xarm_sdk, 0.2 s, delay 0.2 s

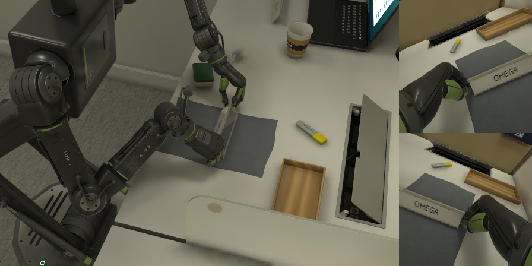R 436 3 786, 2 34 -94, 100 -1 1, 0, tips 13 42 124, 20 49 125, 4 48 125, -12 47 122, -28 49 109. L 435 219 784, 2 -34 -94, -100 -2 -1, 0, tips 15 -41 124, 21 -51 125, 4 -49 125, -12 -51 122, -28 -53 109. Base. Camera 665 -1166 2020, -16 70 -70, 96 27 5
right.set_servo_cartesian([436.4, 2.6, 786.0, 179.2, -19.8, 89.6])
right.set_gripper_position(0)
right.move_thumb(13.5, 42.1, 123.6)
right.move_index(20.3, 49.1, 125.2)
right.move_middle(3.5, 48.5, 124.8)
right.move_ring(-12.3, 46.9, 121.8)
right.move_little(-27.9, 49.3, 109.3)
left.set_servo_cartesian([434.6, 219.4, 784.1, -179.2, -20.1, -89.0])
left.set_gripper_position(0)
left.move_thumb(14.5, -40.6, 124.0)
left.move_index(21.3, -50.6, 125.1)
left.move_middle(4.2, -49.5, 125.2)
left.move_ring(-12.3, -51.0, 121.7)
left.move_little(-27.8, -53.0, 109.2)
base.move(0.0, 0.0, 0.0)

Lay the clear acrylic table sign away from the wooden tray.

right.set_servo_cartesian([435.7, 5.1, 776.2, 179.1, -20.0, 89.7])
right.set_gripper_position(1)
right.move_thumb(16.9, 54.7, 118.9)
right.move_index(19.7, 39.5, 121.5)
right.move_middle(3.9, 46.0, 123.6)
right.move_ring(-12.3, 46.8, 121.8)
right.move_little(-27.8, 49.3, 109.3)
left.set_servo_cartesian([434.5, 216.8, 774.5, -179.0, -20.2, -89.3])
left.set_gripper_position(1)
left.move_thumb(15.0, -44.1, 122.2)
left.move_index(20.3, -47.6, 124.1)
left.move_middle(4.3, -48.5, 124.6)
left.move_ring(-12.3, -50.9, 121.7)
left.move_little(-27.7, -53.6, 109.2)
base.move(-0.2, 0.1, 0.0)
